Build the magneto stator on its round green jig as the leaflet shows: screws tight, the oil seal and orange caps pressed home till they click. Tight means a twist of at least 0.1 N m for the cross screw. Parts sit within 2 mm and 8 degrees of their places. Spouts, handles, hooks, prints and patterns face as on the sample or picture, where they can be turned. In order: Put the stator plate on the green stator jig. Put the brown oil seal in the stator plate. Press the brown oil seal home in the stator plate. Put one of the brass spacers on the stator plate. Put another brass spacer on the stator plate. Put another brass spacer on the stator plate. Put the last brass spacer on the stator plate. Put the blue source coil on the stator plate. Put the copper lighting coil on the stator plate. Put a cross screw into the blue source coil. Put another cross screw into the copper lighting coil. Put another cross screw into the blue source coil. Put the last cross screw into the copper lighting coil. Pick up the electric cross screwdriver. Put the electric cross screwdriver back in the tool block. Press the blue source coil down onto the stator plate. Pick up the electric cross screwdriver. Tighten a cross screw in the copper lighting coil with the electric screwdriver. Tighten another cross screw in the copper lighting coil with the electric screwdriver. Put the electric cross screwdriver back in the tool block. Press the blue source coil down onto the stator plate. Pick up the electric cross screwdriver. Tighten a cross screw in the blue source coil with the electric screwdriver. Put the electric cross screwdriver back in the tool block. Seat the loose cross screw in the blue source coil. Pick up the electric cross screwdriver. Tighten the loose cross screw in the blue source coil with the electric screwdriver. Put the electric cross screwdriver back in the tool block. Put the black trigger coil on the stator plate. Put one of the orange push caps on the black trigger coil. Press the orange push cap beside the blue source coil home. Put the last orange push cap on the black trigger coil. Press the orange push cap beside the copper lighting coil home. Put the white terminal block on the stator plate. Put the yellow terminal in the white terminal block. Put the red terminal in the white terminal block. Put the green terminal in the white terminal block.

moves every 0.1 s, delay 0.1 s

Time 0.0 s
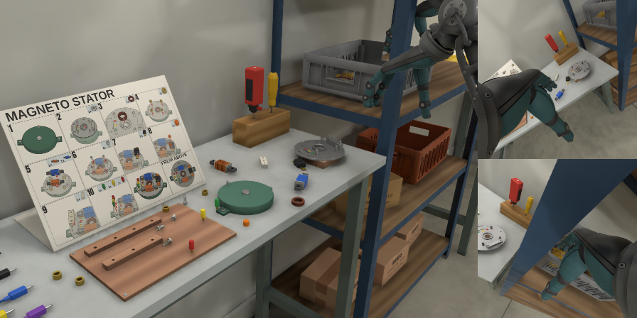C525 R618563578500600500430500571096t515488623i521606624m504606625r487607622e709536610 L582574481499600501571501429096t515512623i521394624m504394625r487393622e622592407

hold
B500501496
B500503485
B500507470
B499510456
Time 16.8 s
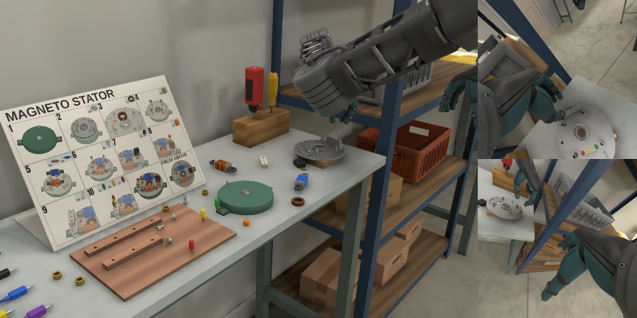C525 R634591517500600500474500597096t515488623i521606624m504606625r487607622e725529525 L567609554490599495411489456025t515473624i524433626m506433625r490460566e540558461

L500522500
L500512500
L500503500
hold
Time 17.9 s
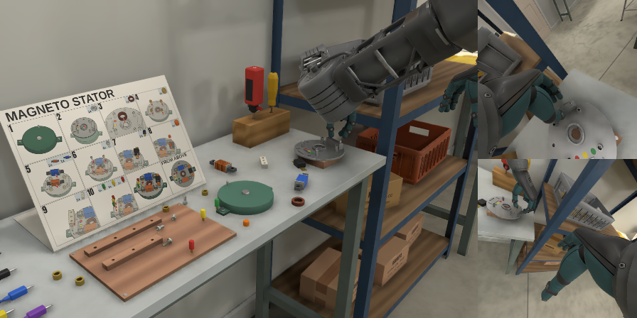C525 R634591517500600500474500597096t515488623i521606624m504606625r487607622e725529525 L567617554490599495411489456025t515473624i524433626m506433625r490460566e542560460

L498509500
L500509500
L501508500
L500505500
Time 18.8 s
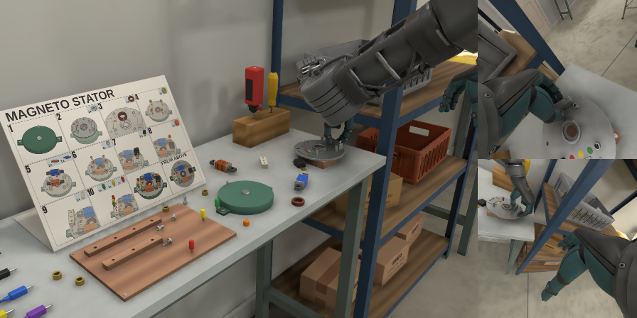C525 R634591517500600500474500597096t515488623i521606624m504606625r487607622e725529525 L566622554490599495411489455024t515473624i524433626m506433625r490460566e543561460

Li500506499m500504500
Lt500496500i500505500m500504500
Lt500496500i500502500m500504500
Lt500496500i500499500m500505500
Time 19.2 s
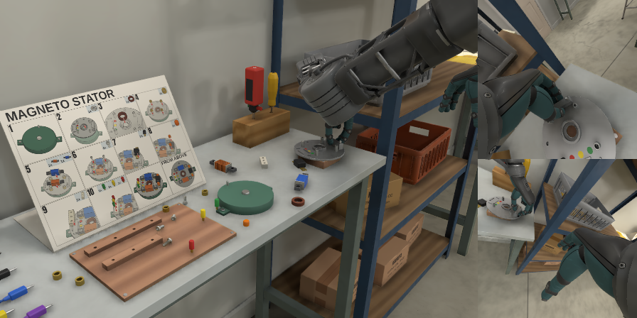C525 R634591517500600500474500597096t515488623i521606624m504606625r487607622e725529525 L566622554490599495411489455013t515467624i524440626m506439625r490460566e543561460

Lt500501500m500505500
Lt500494498i499504499m500502499
Lt501483494i498509497m499506496r500500498
Lt503472489i498514495m499510494r500500497
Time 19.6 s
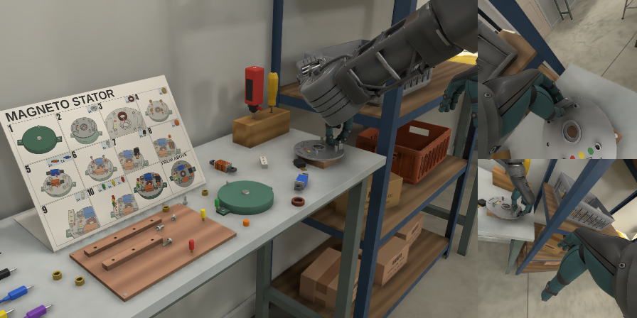C525 R634591517500600500474500597096t515488623i521606624m504606625r487607622e725529525 L566622554490599495411489455011t515467625i524441625m506441625r490460566e543561460

Lt503471488i498514495m499512494r500500497
Lr500500497
Lt503473488r500500497
hold
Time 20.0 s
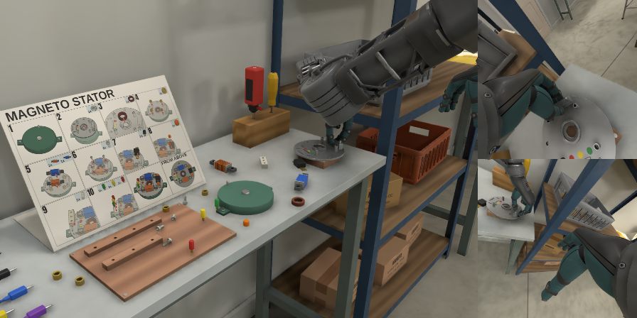C525 R634591517500600500474500597096t515488623i521606624m504606625r487607622e725529525 L566622554491599495411489455008t515465624i524442625m506441625r490460562e543561460

Lr500499497
L500498500
L499488499
L498477498r500499498
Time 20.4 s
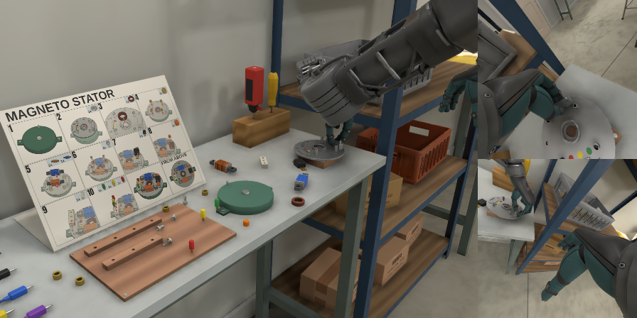C525 R634591517500600500474500597096t515488623i521606624m504606625r487607622e725529525 L566622553491599495411489455008t515465624i524442625m506441625r490459558e542561460

L492471493500499500500
L486471486500497500500
L478480477499496501500r500499499
L473490471499495501500
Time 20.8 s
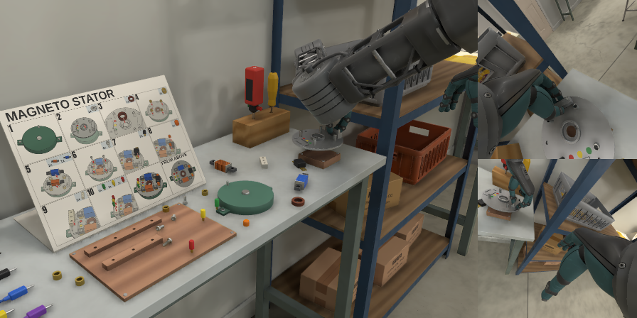C525 R634591517500600500474500597096t515488623i521606624m504606625r487607622e725529525 L562610549491599495412489453008t515465624i524442625m506441625r490458557e535559453

L470496469499494500500
L470499468499494500500
L470500468499495501500
L469500468499495501500
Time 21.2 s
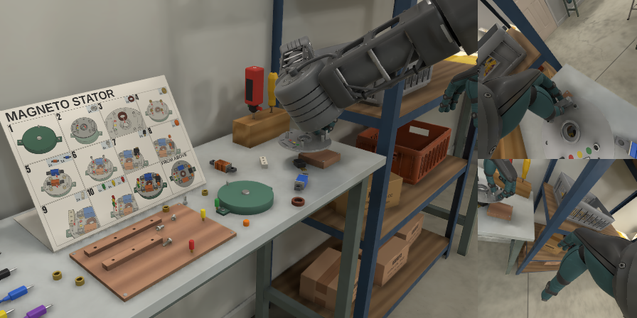C525 R634591517500600500474500597096t515488623i521606624m504606625r487607622e725529525 L549609536490599493417488446009t515465624i524442625m506441625r490457556e525557438

L469499468499494501500
L469500467499494501500
L469500467499494500500
L469500467499494500500
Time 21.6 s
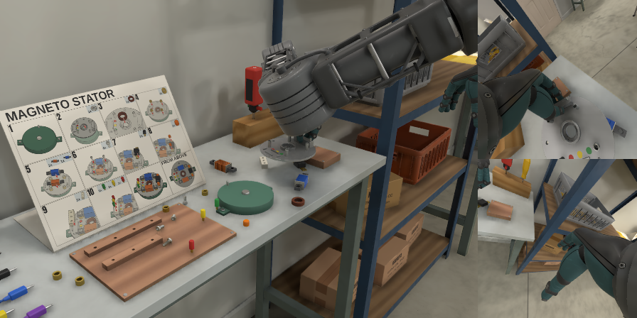C525 R634591517500600500474500597096t515488623i521606624m504606625r487607622e725529525 L536609522490599492421487440009t515465624i524442625m506441625r490457556e518552423

L469499468499494501500e486476469
L469500468499495501500e487473470
L469500467499495501500
L470501467499494501500t504473488i497514494
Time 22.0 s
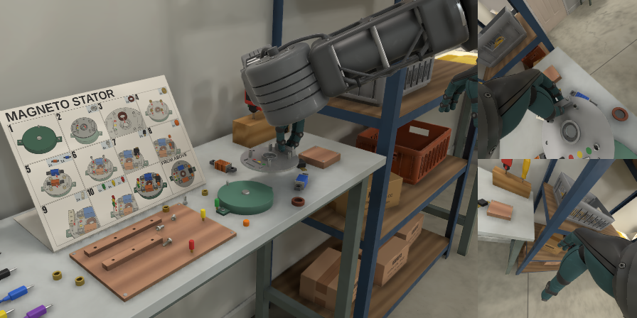C525 R634591517500600500474500597096t515488623i521606624m504606625r487607622e725529525 L523609508490599491427486433009t515465624i524442625m506441625r490457556e513541410

L472504469499495501500
L475509474499496501500
L483516483499497501500
L493519492
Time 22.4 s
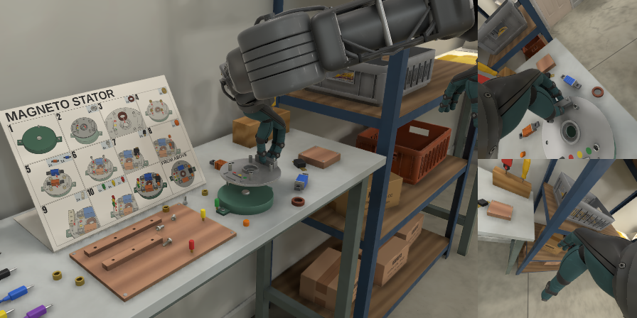C525 R633591517500600500474500597096t515488623i521606624m504606625r487607622e725529525 L511611496489599489432484429008t515465624i524442625m506441625r490457556e511532403

L499513498
L500504500
hold
hold
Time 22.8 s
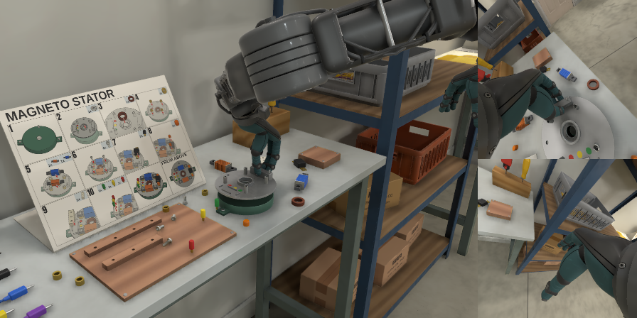C525 R634591517500600500474500597096t515488623i521606624m504606625r487607622e725529525 L510616495489599489432484428008t515465624i524442625m506441625r490457556e511534403

hold
hold
hold
L500502501500498500500
L500505502500497500500
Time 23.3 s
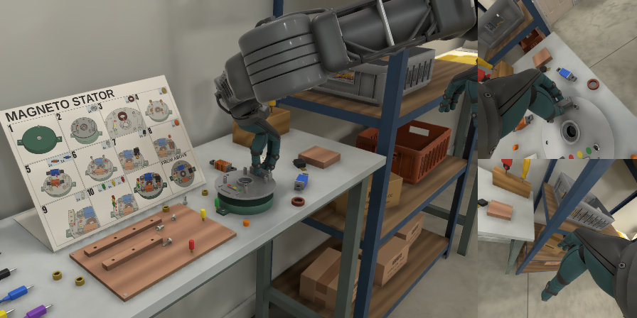C525 R634591517500600500474500597096t515488623i521606624m504606625r487607622e725529525 L510616495489599489433484427008t515465624i524442625m506441625r490457556e511534403

L500506502
L500504501500499500500
L500503500
L500503500
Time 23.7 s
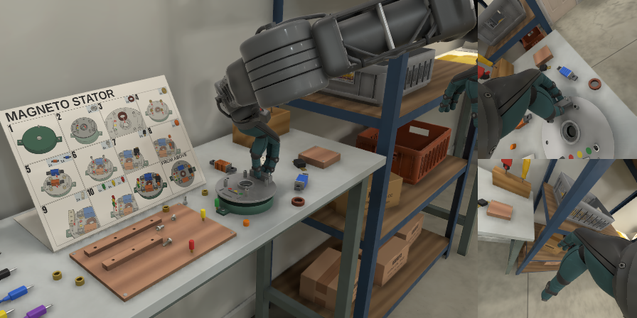C525 R634591517500600500474500597096t515488623i521606624m504606625r487607622e725529525 L511619496490599489434485426008t515465624i524442625m506441625r490457556e512536403

L500504500
L500505500
L500505500
L500504500
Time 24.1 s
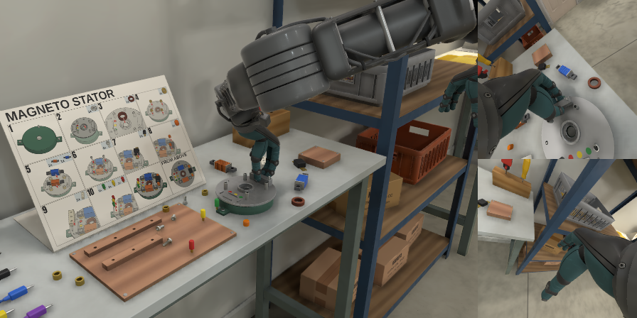C525 R634591517500600500474500597096t515488623i521606624m504606625r487607622e725529525 L511621496490599489434485426008t515465624i524442625m506441625r490457556e512538404

L500502500
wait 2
L500501500t502486495i498507497m500506497
Lt500499500i500500501m500501500
L500500500t500502500i500498500m500498500
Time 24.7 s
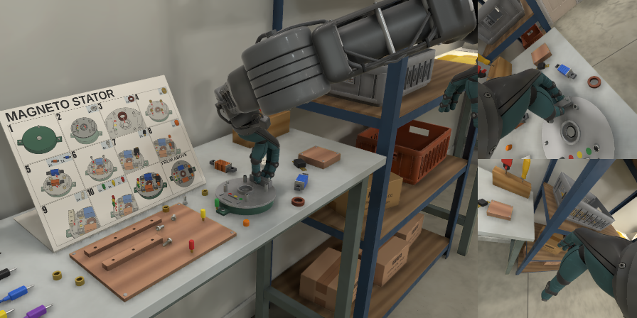C525 R634591517500600500474500597096t515488623i521606624m504606625r487607622e725529525 L510621496490599489435485426010t515467624i524442625m506441624r490457556e513538404

Lt500503500i501496500m500495500
Lt500510499i500489499m500489500r500501502
Lt501514499i500485500m500486500r500501505
Lt500510500i499489501m500490501r500501505
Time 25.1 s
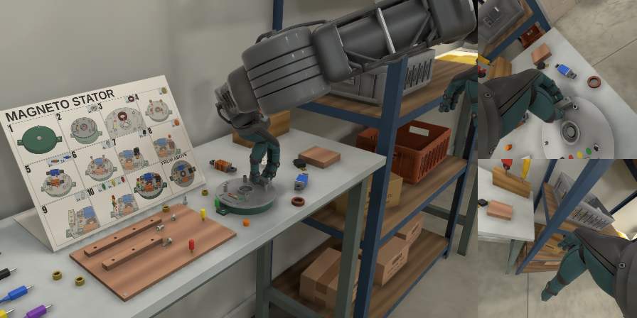C525 R634591517500600500474500597096t515488623i521606624m504606625r487607622e725529525 L510622496490599488435484426030t515476624i524431625m506431625r490458558e513538404

Lr500501506
Lr500501505
Lr500501504
Lt500499500
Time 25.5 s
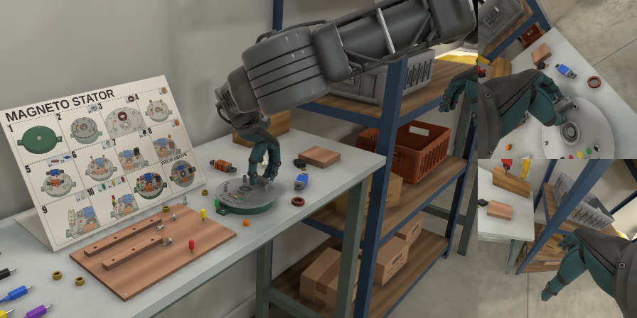C525 R634591517500600500474500597096t515488623i521606624m504606625r487607622e725529525 L510621496490599488435484426040t515481624i524426626m506426625r490459565e513538404

hold
L501495500
L502485499500501499500
L509482493501504498500
L521488484503510496500
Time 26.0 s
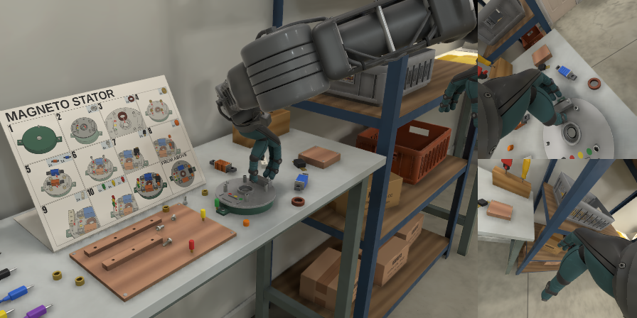C525 R634591517500600500474500597096t515488623i521606624m504606625r487607622e725529525 L511617495490599489433485427039t515480624i524426626m506426625r490460566e511534403

L530496478505514495500
L533500476505515494500
L530505479504514494500
L526513482504512495500
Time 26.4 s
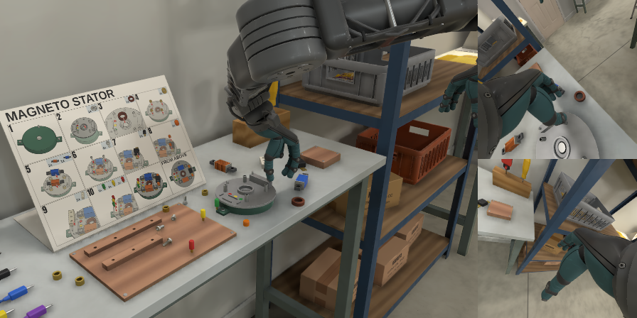C525 R634591517500600500474500597096t515488623i521606624m504606625r487607622e725529525 L524616487495600497419494441039t515480624i524426626m506426625r490460566e510523399

L520519486503508496500
L512521492501504498500
L504517498500502499500
L501508501
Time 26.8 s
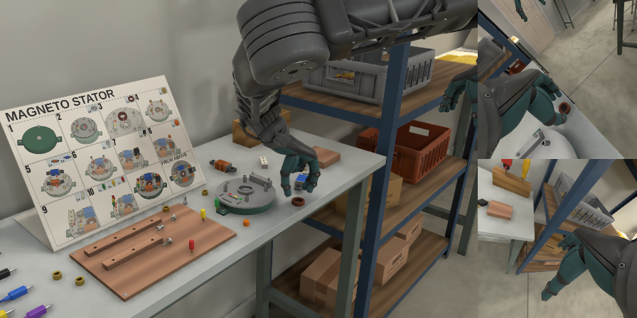C525 R634591517500600500474500597096t515488623i521606624m504606625r487607622e725529525 L531624482499600500414500450039t515480624i524426626m506426625r490460566e511529398

hold
hold
hold
hold
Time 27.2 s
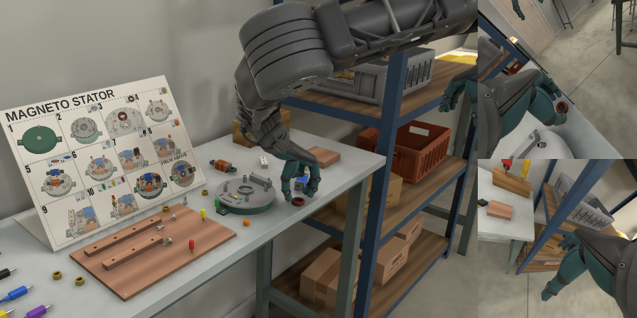C525 R634591517500600500474500597096t515488623i521606624m504606625r487607622e725529525 L531625482500600500413500450039t515480624i524426626m506426625r490460566e511530398

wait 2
L500504501
L500507501
L500508501501500500500
L499507500
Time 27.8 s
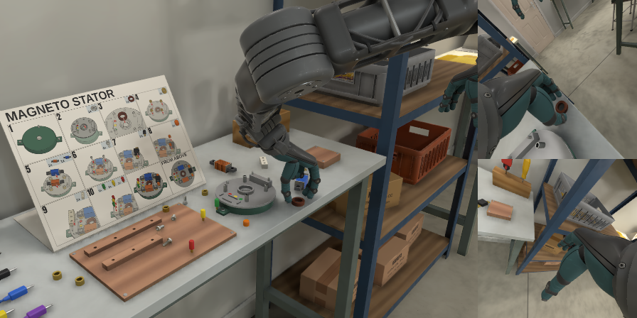C525 R634591517500600500474500597096t515488623i521606624m504606625r487607622e725529525 L531627483500600500413500450039t515480624i524426626m506426625r490460566e512533397

L499504500
hold
hold
hold
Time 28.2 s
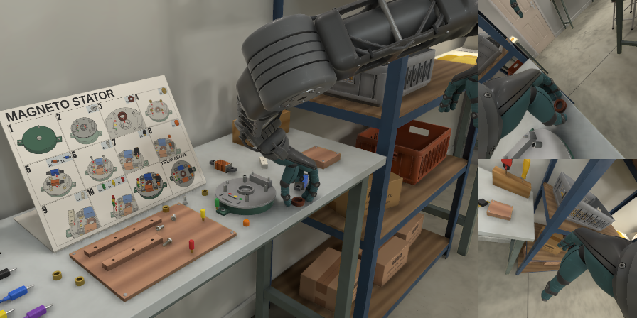C525 R634591517500600500474500597096t515488623i521606624m504606625r487607622e725529525 L531628483500600501413500450039t515480624i524426626m506426625r490460566e513534397

Lt500494500i500507500m500506500
Lt500488500i500513500m501512500
Lt500491500i500506500m501509500
Lt501496499i500503499m500502499r500500499
Lt501494498i499503498m499500498r500500497
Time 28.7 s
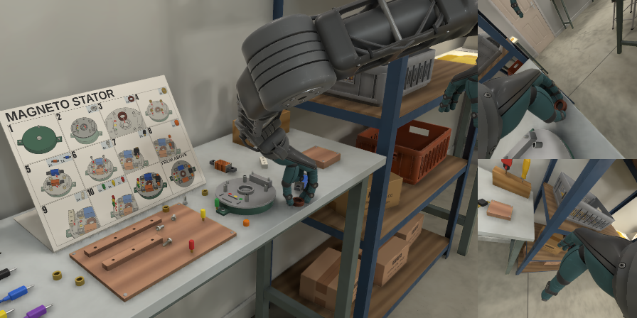C525 R634591517500600500474500597096t515488623i521606624m504606625r487607622e725529525 L531628483500600501413500450025t515474625i524433626m507434626r490460566e513534397

Li499503499
Lt500493499i500505499m500503499r500500497
Lr500500497
hold
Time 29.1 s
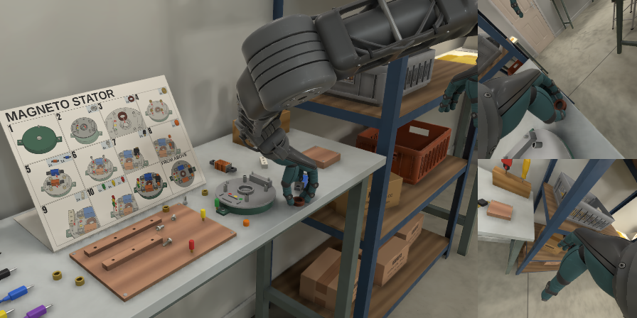C525 R634591517500600500474500597096t515488623i521606624m504606625r487607622e725529525 L531628483500600501413500450024t515473624i524434625m506434625r490459562e513534397

L500498500i499505499m500503500r500499497
L499488500t501493498
L496477500t501492498r500499498
L486471501500502500500
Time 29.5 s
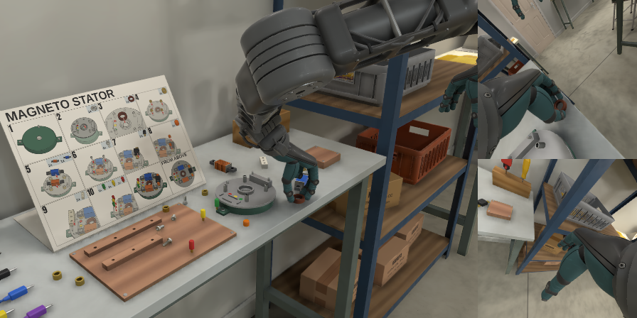C525 R634591517500600500474500597096t515488623i521606624m504606625r487607622e725529525 L530623483500600501413500450024t515473624i524434626m506434625r490458559e511529398

L477471502500505500500r500499499
L464479504500509500500
L454490505499511500500e504527506
L450497506499512500500
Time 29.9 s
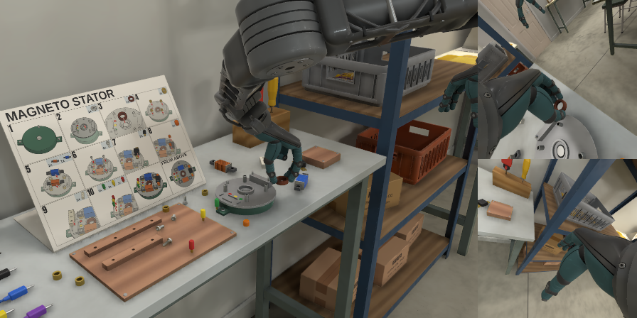C525 R634591517500600500474500597096t515488623i521606624m504606625r487607622e725529525 L516614484500600501408500460024t515473624i524434626m506434625r490458558e510528399

L452501506500511500500
L466509504500508500500
L483516502499505500500
L494513501
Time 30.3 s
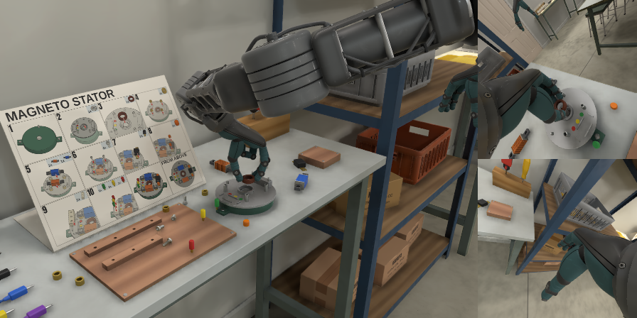C525 R633591517500600500474500597096t515488623i521606624m504606625r487607622e725529525 L501617486501600501404501471024t515473624i524434626m506434625r490457558e513542407

hold
L499500500500500501500
hold
hold
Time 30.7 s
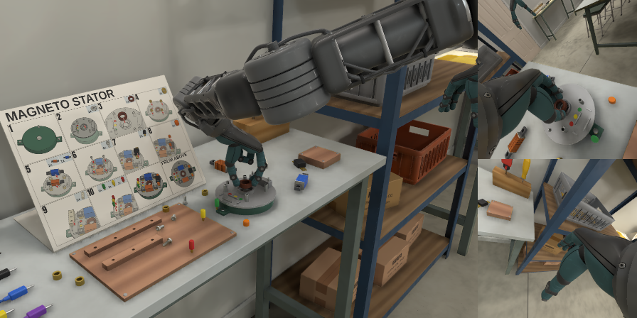C525 R634591517500600500474500597096t515488623i521606624m504606625r487607622e725529525 L501618486500600501404500472024t515473624i524434626m506434625r490457558e514542408

hold
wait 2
L501502500499500503500
L501503500498500505500
L501503500
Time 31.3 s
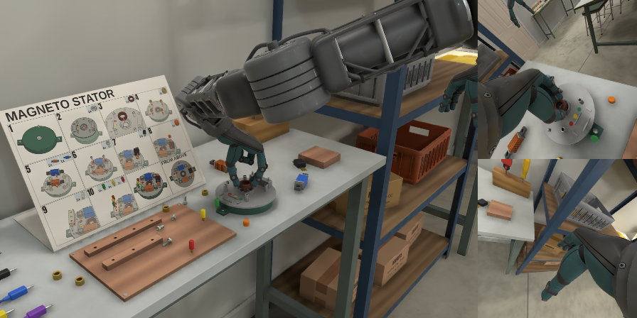C525 R634591517500600500474500597096t515488623i521606624m504606625r487607622e725529525 L501619486496600499404496472024t515473624i524434626m506434625r490457558e513542407

L500503500499500501500
hold
L500501501
L500501500
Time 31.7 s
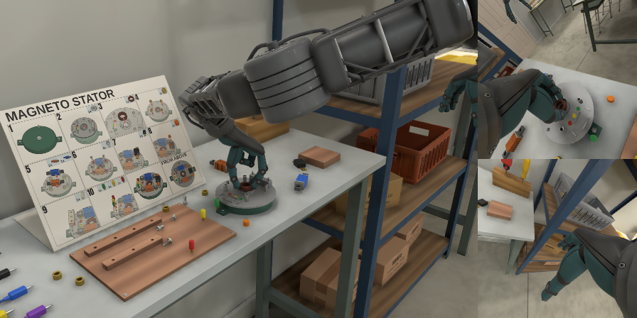C525 R634591517500600500474500597096t515488623i521606624m504606625r487607622e725529525 L501620486495600498404495472024t515473624i524434626m506434625r490457558e514542408

hold
hold
Lt501496499i499502499m500501499
L500500500t499500500i500501500m500501500
Lt500502500i500498500m500498500
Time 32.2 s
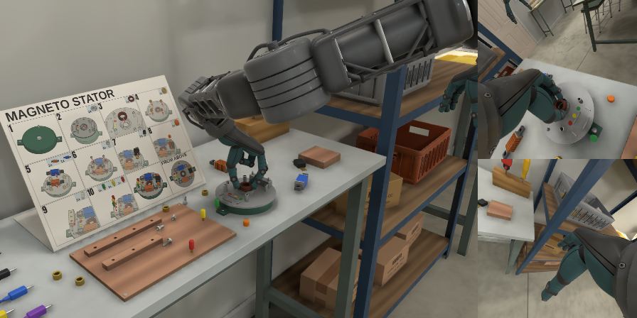C525 R634591517500600500474500597096t515488623i521606624m504606625r487607622e725529525 L501620486495600498404495472024t515473624i524434625m506434625r490457558e514542408

L500499500t500504500i500496500m500495500
L500494500t500504500i500495500m500494500
L500490500t500503500i500495500m500496500r500500501
L500492500i500498500r500501504
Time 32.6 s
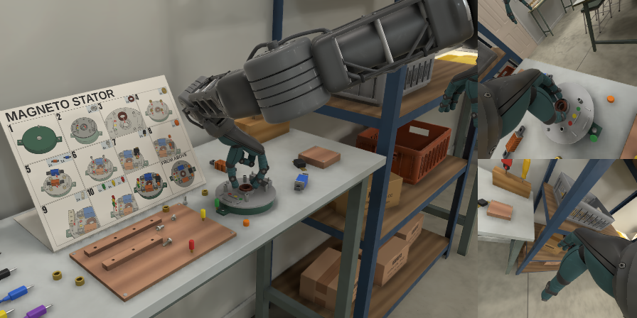C525 R634591517500600500474500597096t515488623i521606624m504606625r487607622e725529525 L501618486495600498404495472033t515477624i524430626m506429625r490457558e513541407

Lr500502506
Lr500502506
L500500500r500501504
Lt500493500i500507500m500505500r500500503
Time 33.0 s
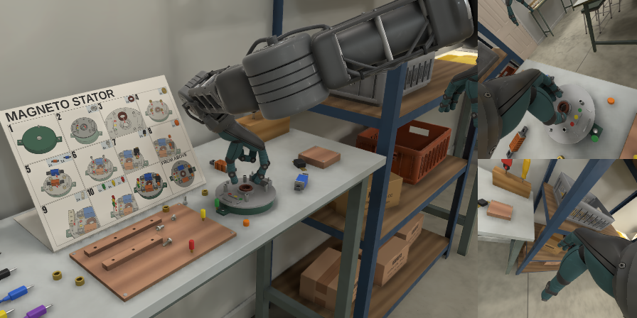C525 R634591517500600500474500597096t515488623i521606624m504606625r487607622e725529525 L501617486495600498404495472035t515478624i524428626m506428625r490460564e513541407

L499500500502500498500t500488500i500513500m500512500
L499500499503500496500t500488500i500513500
L499500499502500496500t500495500i500507500m500505500
Lt500496500i500503500m500505500
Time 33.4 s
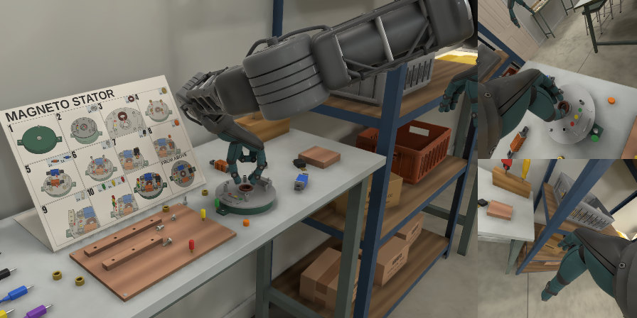C525 R634591517500600500474500597096t515488623i521606624m504606625r487607622e725529525 L501617486499600501404499472012t515467625i524441626m506439625r490460566e513541407

Lt501497499i499503499m500502499r500500499
Lt502486495i498508497m500507497r500500497
L500502500t500495499i499503499m500502499r500500499
L500505500t501490497i499504499m500505499r500500498
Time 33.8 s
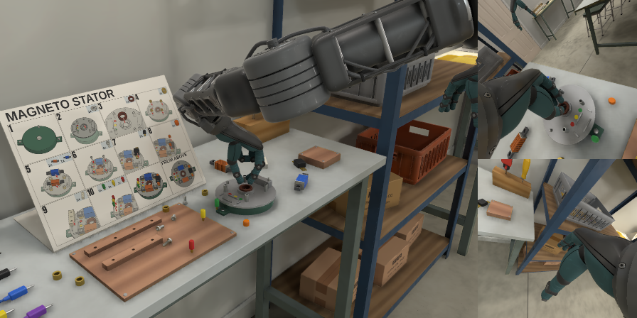C525 R634591517500600500474500597096t515488623i521606624m504606625r487607622e725529525 L501617486500600501404500472003t516462623i523445625m506443624r490459565e513541407

L500506500t501486494i499507497m499507497r500500497
L500505500t499506502i501496501m500498502r500500502
L500506500i501496501
L500508500
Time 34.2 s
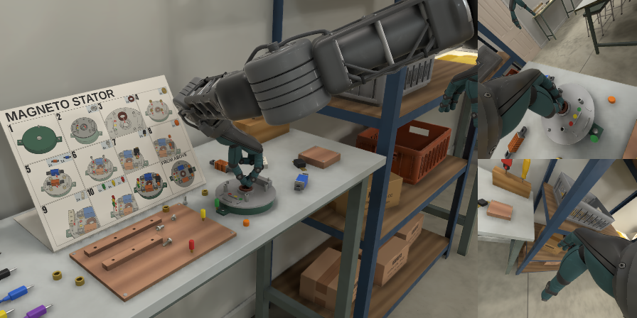C525 R634591517500600500474500597096t515488623i521606624m504606625r487607622e725529525 L501619486500600501404500472000t515458622i523445625m506446624r490460564e514543408

L500509500
L501512499t500505502i500498501m500497501
L501514499t500506502i500497501
L502516498t499507502
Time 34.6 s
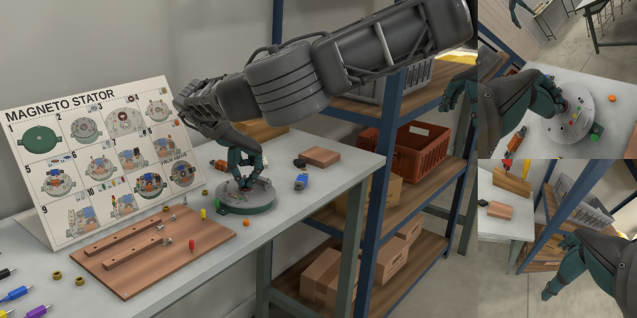C525 R633591517500600500474500597096t515488623i521606624m504606625r487607622e725529525 L500620486500600502404501472000t516459623i524444625m506444624r490459566e514544408

L502516498t499508502m500497501
Lt499509502i500497501m501497501
Lt499510503m501497502
Lt499511503i500497502
Lt498512503m500497502
L502514498t498513503
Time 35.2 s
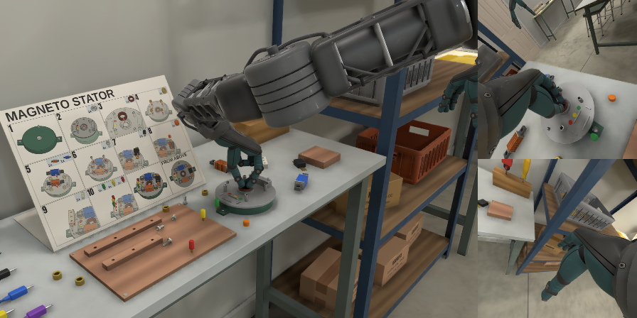C525 R633591517500600500474500597096t515488623i521606624m504606625r487607622e725529525 L500620486501600501404501472000t516459623i524444625m507444625r490459566e514544408

L502509498t498513503i500495502m500496502
L502503498t498514503
L501496499t498514503m500496502
L501491499t499504500i501494501
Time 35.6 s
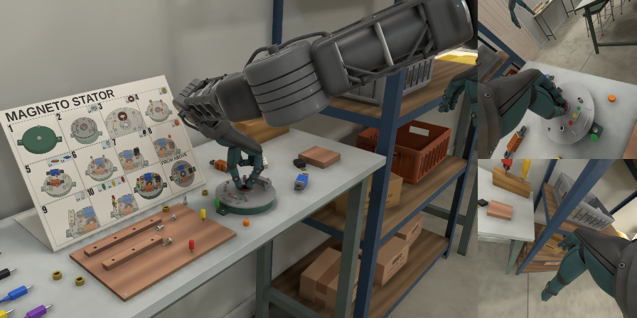C525 R634591517500600500474500597096t515488623i521606624m504606625r487607622e725529525 L501619486500600501404500472016t514472626i523441627m506441626r490459566e514543408

L500491500t501494499i501499500m500500499
Lt501492498i500502499m500502499
Lt501494499i500503499m500503499
hold
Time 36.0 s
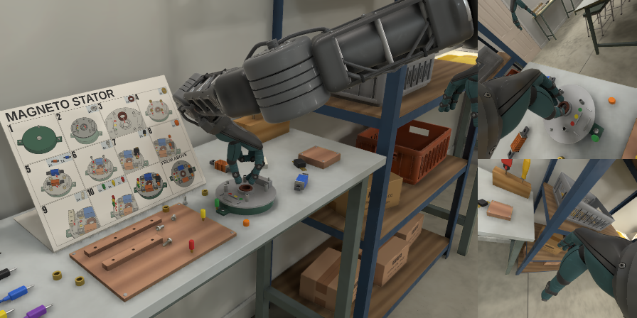C525 R634591517500600500474500597096t515488623i521606624m504606625r487607622e725529525 L501617486500600501404500472009t515466625i524441626m506442626r490459566e513542407

L499499500t500505500i500495500m500494500
L494494501500497500500t500507500i500493500m500492500
L489490503500493500500
L481492505500488500500
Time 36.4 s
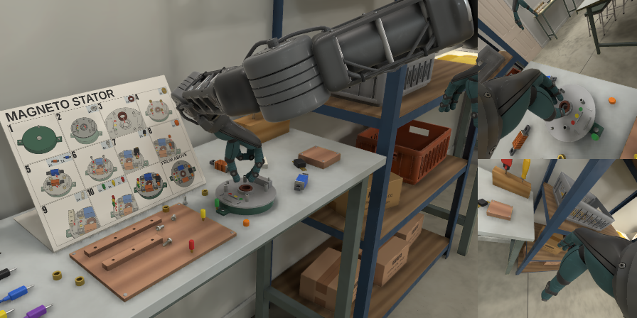C525 R634591517500600500474500597096t515488623i521606624m504606625r487607622e725529525 L498615486500600501405500467020t515471625i524436626m506435626r490459566e513541407

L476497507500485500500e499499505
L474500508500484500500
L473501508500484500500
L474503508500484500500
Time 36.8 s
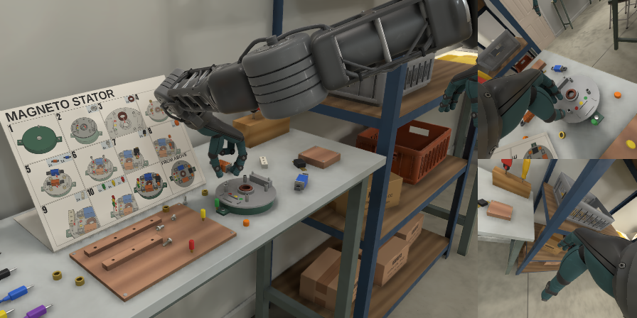C525 R634591517500600500474500597096t515488623i521606624m504606625r487607622e725529525 L488614489500600501415501447022t515472625i524435626m506435626r490459566e513542409

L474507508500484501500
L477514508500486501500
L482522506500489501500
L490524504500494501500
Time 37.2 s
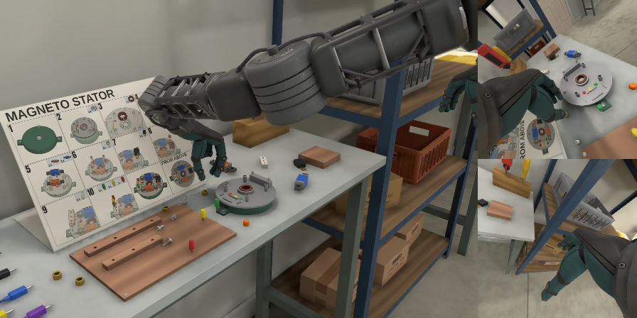C525 R633591517500600500474500597096t515488623i521606624m504606625r487607622e725529525 L478619492500600501428501430022t515472625i524435626m506435626r490459566e515546415

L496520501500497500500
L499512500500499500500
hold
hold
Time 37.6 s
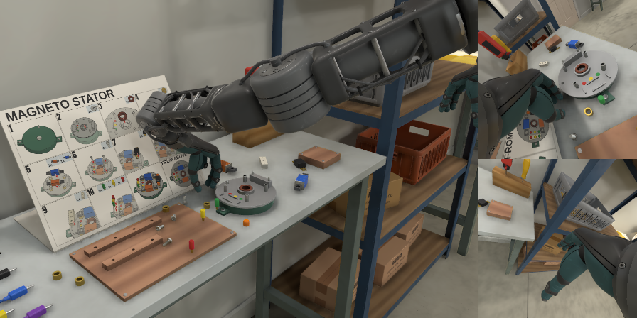C525 R634591517500600500474500597096t515488623i521606624m504606625r487607622e725529525 L477625493500600501430501429022t515472625i524435626m506435626r490459566e517549419

hold
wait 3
L500490499500497500500
L500481497500494500500
L500482493500489500500
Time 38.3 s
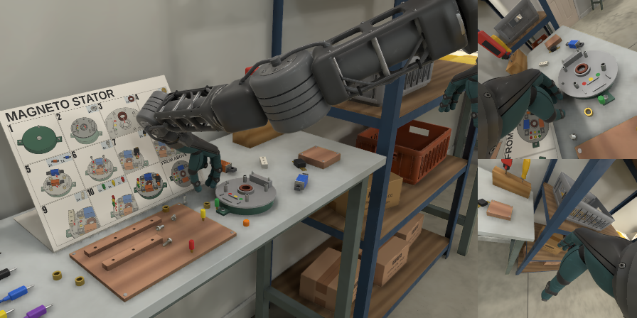C525 R634591517500600500474500597096t515488623i521606624m504606625r487607622e725529525 L477622493500600501432501427022t515472625i524435626m506435626r490459566e515547414

L501491491500484500500
L502497490500481500500e495479469
L502499490500481500500e495476473
L501499490500482500500
